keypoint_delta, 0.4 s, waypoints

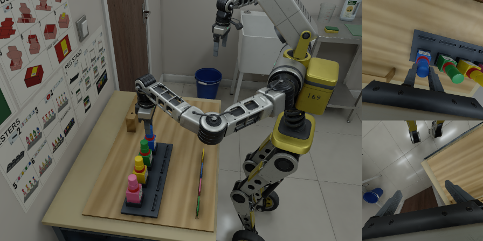R 201 604 1272, 0 100 0, -43 0 -90, 110. L -112 751 850, 0 100 0, -13 0 -99, 28. Base. Camera 899, 1 64 77, 100 -2 0

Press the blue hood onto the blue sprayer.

R500500500 L500513499502500513498500487
